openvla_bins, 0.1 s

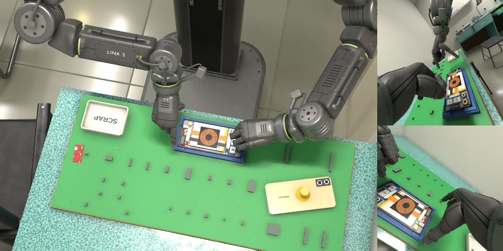R -26 -2 1463, 19 34 92, -21 93 -31, 60, tips 13 -10 103, 13 89 104, 5 37 62, -8 34 55, -18 33 50. L 124 22 1442, -35 25 90, 93 2 36, 0, tips 28 -49 72, 14 -48 107, 5 -38 70, -9 -35 69, -23 -35 68. Base. Camera 1462, -3 -33 -94

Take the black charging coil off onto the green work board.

128 128 128 128 128 128 190 128 128 128 128 128 128 128 128 128 128 128 128 128 128 128 128 128 128 128 128 128 0 127 129 127 128 127 128 128 128 128 128 128 128 128 128 127 128 128 128
